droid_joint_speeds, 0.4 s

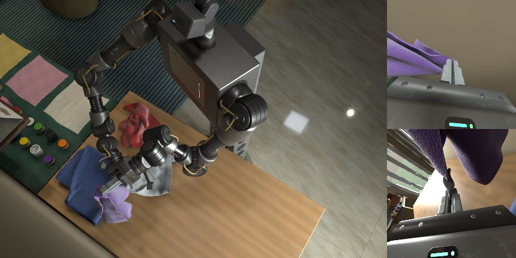R joints 63 16 -122 76 16 17 -82, 500 70 964, 7 93 -35, 82 -25 -51, 5. L joints 23 -9 -34 130 75 -56 31, 589 148 1272, 98 0 -18, 18 0 98, 4. Torso joints 935. Base. Camera 548 658 2482, -25 -38 -89, -81 59 -3

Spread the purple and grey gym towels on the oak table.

[0.06, 0.17, -0.02, 0.19, 0.00, 0.00, -0.04, 0.61, 0.00, 0.00, 0.00, 0.00, 0.00, 0.00, 0.00, 1.00, 0.000, 0.000, 0.000, 0.000]
